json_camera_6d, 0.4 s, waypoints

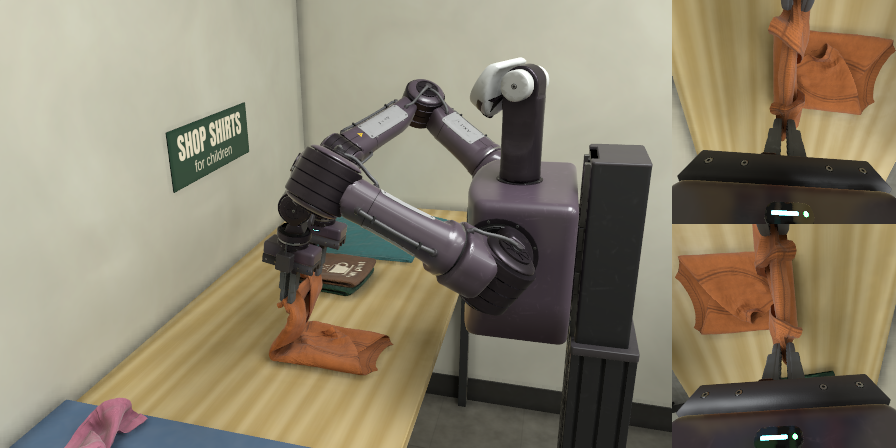R -48 102 1468, -12 91 40, -93 -25 29, 7. L -100 150 1346, -12 91 40, 92 25 -30, 7. Base. Camera 1539, -4 -94 -35
{"right": {"position": [-0.048, 0.102, 1.468], "rotation": [-0.359, 0.335, -0.871, -0.925, -0.249, 0.286], "gripper": 0.007}, "left": {"position": [-0.100, 0.150, 1.346], "rotation": [0.372, -0.333, 0.867, 0.921, 0.252, -0.298], "gripper": 0.007}, "base": [0.000, 0.000, 0.000]}

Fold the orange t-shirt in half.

{"right": {"position": [-0.041, 0.101, 1.460], "rotation": [-0.359, 0.335, -0.871, -0.924, -0.260, 0.281], "gripper": 0.005}, "left": {"position": [-0.094, 0.146, 1.341], "rotation": [0.373, -0.334, 0.866, 0.919, 0.263, -0.294], "gripper": 0.005}, "base": [0.000, 0.000, 0.000]}
